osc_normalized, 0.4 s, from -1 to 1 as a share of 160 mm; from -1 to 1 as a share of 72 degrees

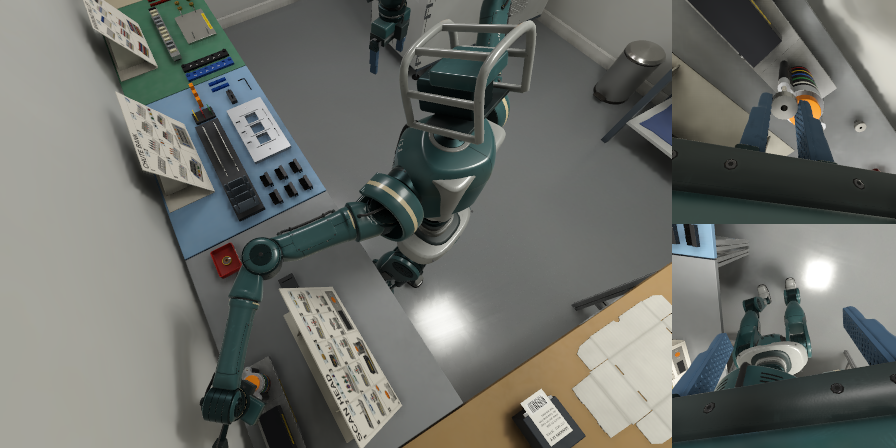R 324 -139 1352, 0 0 -100, 0 -100 0, 110. L 31 770 1060, 0 0 -100, 97 25 0, 24. Base. Camera -145 578 2004, 32 -31 -90, -75 -66 -5

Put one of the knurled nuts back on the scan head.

[0.000, 0.000, 0.000, 0.000, 0.000, 0.000, -1.00, 0.001, -0.005, -0.029, 0.000, 0.000, 0.000, 0.67, 0.000, 0.000, 0.000]
